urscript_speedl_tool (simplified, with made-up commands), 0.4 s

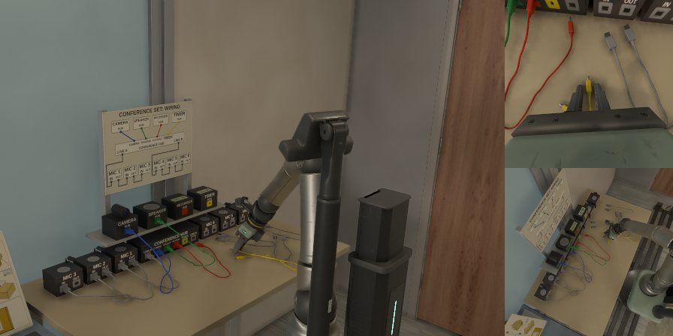R -20 789 1703, -44 87 23, 46 0 89, 21. Base. Camera 806, 1 28 96, 100 -4 0

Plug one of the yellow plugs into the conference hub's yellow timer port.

speedl(in_tool([0.000, 0.000, 0.000, 0.00, 0.00, 0.00]), a=5)
rq_move(254)
set_base([0.000, 0.000, 0.000])
